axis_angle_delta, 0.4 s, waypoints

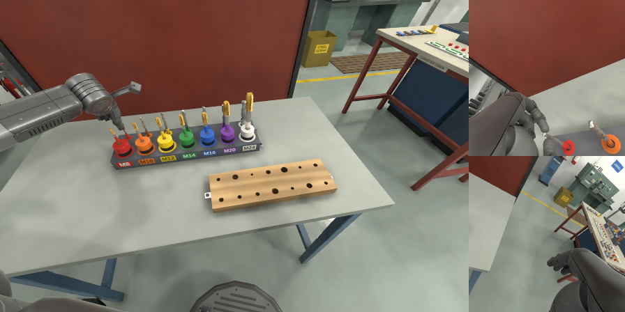R 327 -507 354, 0 0 -100, 100 0 0, 96, tips 15 -12 123, 21 106 124, 4 106 125, -13 107 122, -28 104 102. L 530 499 103, 6 7 -100, -73 -67 -9, 4, tips 18 -33 107, 19 -57 108, 7 -45 63, -10 -43 56, -22 -42 51. Base. Head 11 46. Camera 90 15 528, 65 13 -75, 18 -98 -1

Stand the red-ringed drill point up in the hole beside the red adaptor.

right position: 0.0 0.0 0.0
left position: -2.7 -2.6 7.2; rotation: 0.70 -0.71 0.06 0.1; gripper: 0.7; thumb: 0.0 0.2 0.0; index: -0.1 -0.6 0.0; middle: 0.0 0.2 1.0; ring: 0.0 0.2 0.7; little: 0.1 0.2 0.6
